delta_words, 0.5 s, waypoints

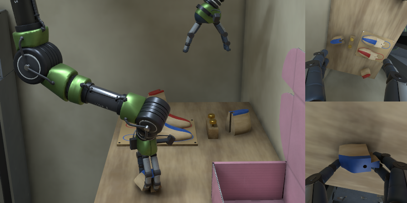R -28 632 1100, 0 100 0, 33 0 -95, 66, tips 0 -43 145, 12 47 147, -12 32 146. L 183 329 1466, -1 100 0, -98 -1 -18, 126, tips 0 75 145, 12 -74 147, -12 -74 147. Base. Camera 669, -1 34 94, 100 2 0

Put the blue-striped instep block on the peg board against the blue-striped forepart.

R right 2 up 81 away 25 tipnear 4 ccw 22 tipright 9 close 14t500527495i500476498m500477494 L right 0 B500500500
